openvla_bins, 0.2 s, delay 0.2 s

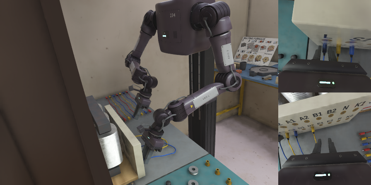R -18 132 1047, -37 90 23, -28 -34 90, 22. L 25 302 846, -34 93 16, -42 -30 86, 22. Base. Camera 1485, -12 -92 -38

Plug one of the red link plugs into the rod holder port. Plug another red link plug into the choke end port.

124 124 129 128 128 128 52 131 119 127 128 128 128 66 128 128 128
